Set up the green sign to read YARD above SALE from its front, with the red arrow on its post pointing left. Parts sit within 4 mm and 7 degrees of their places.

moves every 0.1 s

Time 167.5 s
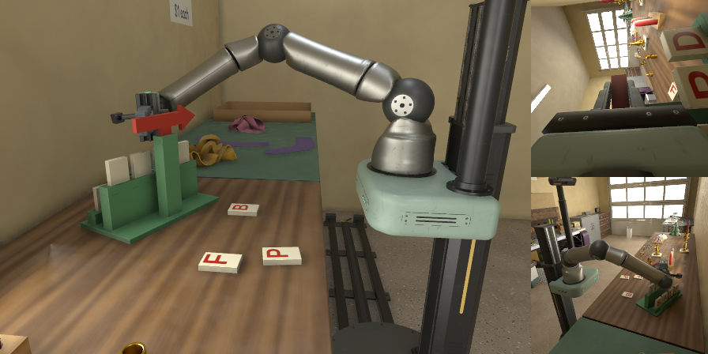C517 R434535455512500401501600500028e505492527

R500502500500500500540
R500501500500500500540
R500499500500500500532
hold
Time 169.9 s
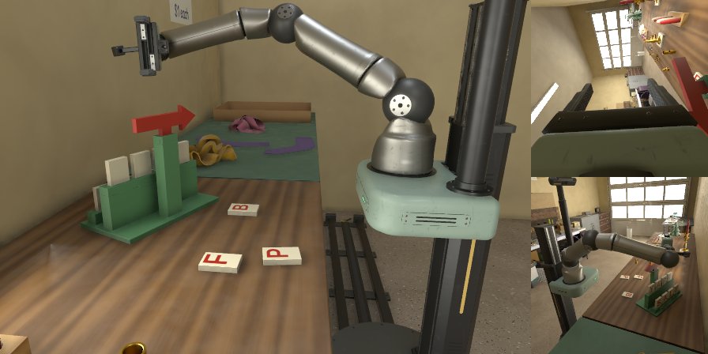C517 R431495475512500401501600500100e514479528

hold
hold
hold
hold
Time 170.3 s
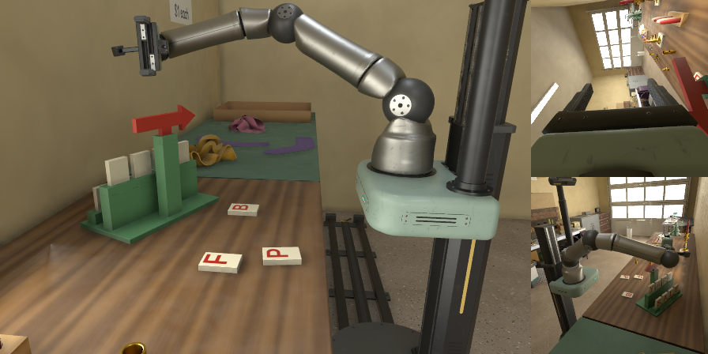C517 R431495475512500401501600500100e513479528

done
